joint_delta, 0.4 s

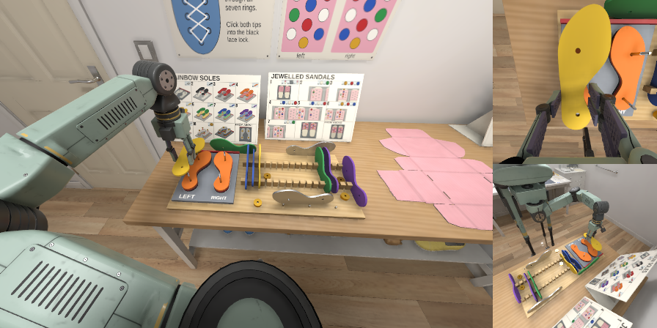R joints -84 107 76 102 70 100 -22, 636 238 121, 0 1 -100, 0 -100 -1, 46. Torso joints 584. Base. Head 3 45. Camera 237 4 496, 71 4 -71, 5 -100 0

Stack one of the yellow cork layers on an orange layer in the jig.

R504494505520501488481491 B500500500
